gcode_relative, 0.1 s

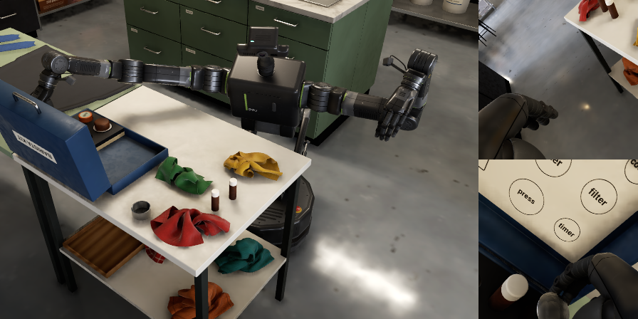R 609 -683 86, 0 0 -100, 94 -34 0, 34, tips 13 21 124, 24 72 125, 6 69 125, -10 43 55, -22 42 51. L 419 467 204, 0 1 -100, -90 43 0, 96, tips 15 12 123, 21 -106 124, 4 -106 125, -13 -107 122, -28 -104 102. Base. Camera 1781 335 1044, -77 -20 -61, -28 96 3

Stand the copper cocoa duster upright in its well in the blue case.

T1 G91 G1 X0.0 Y0.0 Z0.0 A0.0 B0.0 C0.0 S19.7
T1 M100 (thumb) -0.2 -2.5 0.5
T1 M100 (index) 0.1 2.3 0.4
